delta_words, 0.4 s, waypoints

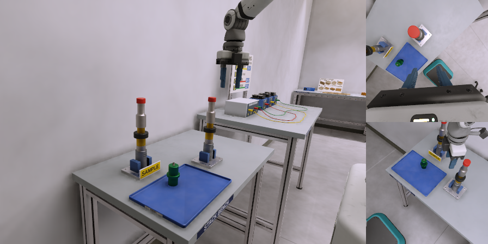R 182 58 841, 0 100 0, 98 0 22, 49. Base. Camera 417, 1 24 97, 100 -5 0

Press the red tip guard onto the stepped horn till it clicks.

R right 2 up 1 near 4 tipaway 0 B500500500
